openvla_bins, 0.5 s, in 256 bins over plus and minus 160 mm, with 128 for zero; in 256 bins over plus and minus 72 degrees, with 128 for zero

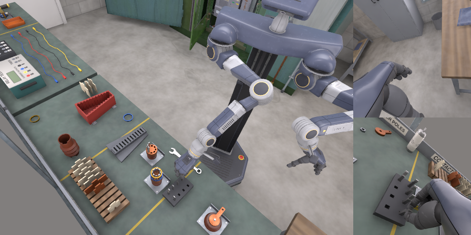R 33 283 1033, -11 65 75, -75 44 -50, 0, tips 15 36 125, 16 54 126, 6 43 74, -10 40 66, -22 39 60. L 534 215 896, -15 67 72, -97 -23 1, 96, tips 15 12 123, 21 -106 124, 4 -106 125, -13 -107 122, -28 -104 102. Base. Camera 1051, 6 -62 -78

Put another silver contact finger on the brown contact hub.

128 116 114 127 127 128 0 129 136 125 130 122 126 128 128 124 128 128 124 129 128 124 128 128 128 128 128 128 255 128 128 128 128 128 128 128 128 128 128 128 128 128 128 128 128 128 128
